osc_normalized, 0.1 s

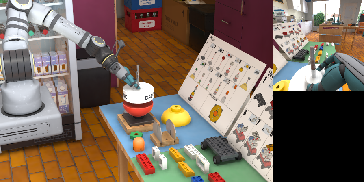R 479 -17 169, 69 -14 -71, -21 -98 -1, 21, tips 12 15 104, 13 60 105, 6 37 53. Base. Camera -54 -1454 805, 32 86 -40, 94 -35 -1

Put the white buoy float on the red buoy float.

[-0.001, -0.001, -0.024, 0.000, 0.000, 0.000, 0.85, 0.008, 0.003, 0.000, 0.000, 0.000, 0.000, 0.000, 0.000, 0.000, 0.000, 0.000, 0.000]
